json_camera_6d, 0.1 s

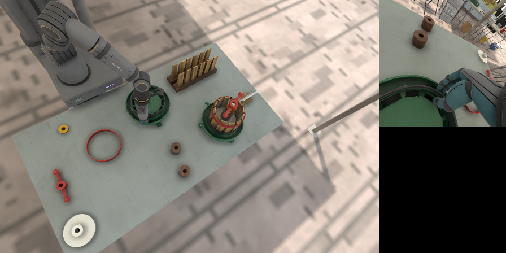R -206 -48 1001, -10 10 99, -14 98 -11, 16, tips 12 25 104, 20 53 105, 5 54 105. Base. Camera 1775, 13 -38 -92
{"arm": {"position": [-0.206, -0.048, 1.001], "rotation": [0.985, 0.154, 0.080, -0.144, 0.983, -0.112], "gripper": 0.016, "thumb": [0.012, 0.025, 0.104], "index": [0.020, 0.053, 0.105], "middle": [0.005, 0.054, 0.105]}, "base": [0.000, 0.000, 0.000]}

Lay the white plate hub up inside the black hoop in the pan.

{"arm": {"position": [-0.206, -0.048, 0.999], "rotation": [0.985, 0.154, 0.080, -0.144, 0.983, -0.112], "gripper": 0.017, "thumb": [0.013, 0.024, 0.104], "index": [0.020, 0.054, 0.106], "middle": [0.005, 0.054, 0.105]}, "base": [0.000, 0.000, 0.000]}
